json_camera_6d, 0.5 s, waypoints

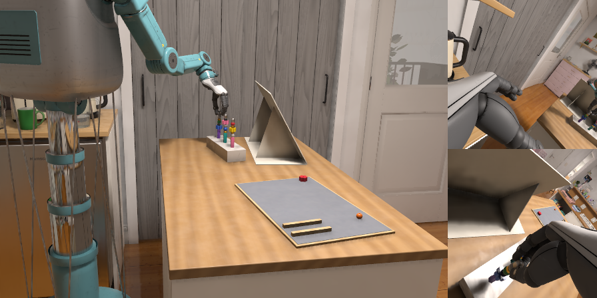R -20 -151 1695, -2 96 27, 66 22 -72, 10, tips 15 36 125, 24 61 125, 6 60 125. L -679 -326 1746, 84 47 -26, -36 12 -93, 96, tips 15 12 123, 21 -106 124, 4 -106 125. Base. Camera 463, 2 -96 -27
{"right": {"position": [-0.020, -0.151, 1.695], "rotation": [0.750, -0.165, 0.641, 0.661, 0.218, -0.718], "gripper": 0.010, "thumb": [0.015, 0.036, 0.125], "index": [0.024, 0.061, 0.125], "middle": [0.006, 0.060, 0.125]}, "left": {"position": [-0.679, -0.326, 1.746], "rotation": [0.406, -0.872, -0.272, -0.356, 0.123, -0.926], "gripper": 0.096, "thumb": [0.015, 0.012, 0.123], "index": [0.021, -0.106, 0.124], "middle": [0.004, -0.106, 0.125]}, "base": [0.000, 0.000, 0.000]}

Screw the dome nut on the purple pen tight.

{"right": {"position": [-0.021, -0.151, 1.692], "rotation": [-0.121, -0.267, 0.956, 0.992, -0.012, 0.122], "gripper": 0.019, "thumb": [0.015, 0.030, 0.125], "index": [0.024, 0.063, 0.125], "middle": [0.006, 0.063, 0.125]}, "left": {"position": [-0.679, -0.326, 1.745], "rotation": [0.407, -0.872, -0.272, -0.356, 0.124, -0.926], "gripper": 0.096, "thumb": [0.015, 0.012, 0.123], "index": [0.021, -0.106, 0.124], "middle": [0.004, -0.106, 0.125]}, "base": [0.000, 0.000, 0.000]}
